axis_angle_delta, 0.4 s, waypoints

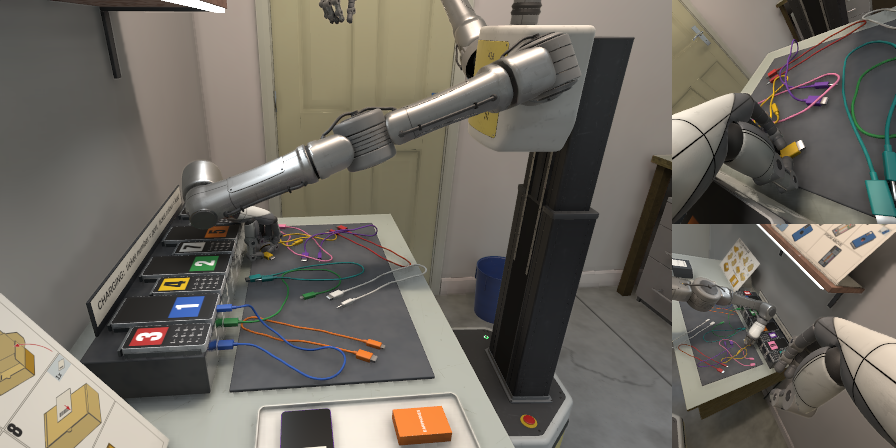R 477 -168 519, -12 12 -99, 72 69 0, 23, tips 15 31 134, 25 70 135, 6 71 135, -11 71 131. L 670 240 8, -8 2 -100, 69 72 -4, 2, tips 18 -38 122, 19 -64 123, 7 -47 73, -11 -44 65. Base. Camera 516 1117 487, -1 -91 -41, -100 1 0

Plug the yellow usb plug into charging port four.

right position: 0.0 0.0 0.0; gripper: 2.3; thumb: 0.0 0.0 0.0; index: 0.0 0.0 0.0; middle: 0.0 0.0 0.0
left position: 0.0 0.0 1.3; gripper: 0.0; thumb: 0.2 -2.3 -1.0; index: 0.5 2.1 -1.2; middle: 0.0 0.0 -0.5; ring: 0.0 -0.2 -0.4
base: 0.0 0.0 0.0
